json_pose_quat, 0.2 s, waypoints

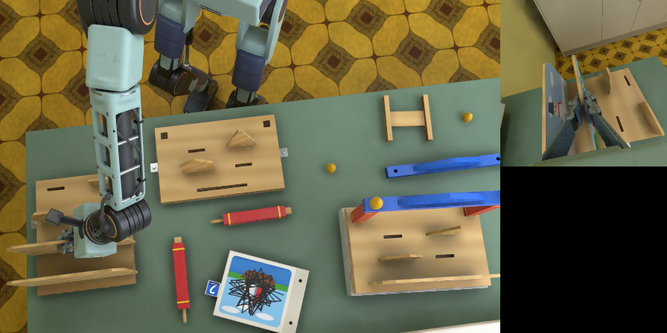R 700 0 146, 33 -54 -78, -85 -53 0, 5. Camera 634 395 1194, -23 -10 -97, -42 91 0
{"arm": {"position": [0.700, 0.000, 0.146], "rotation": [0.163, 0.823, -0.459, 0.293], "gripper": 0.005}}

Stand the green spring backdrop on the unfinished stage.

{"arm": {"position": [0.698, 0.003, 0.166], "rotation": [0.163, 0.825, -0.456, 0.292], "gripper": 0.000}}
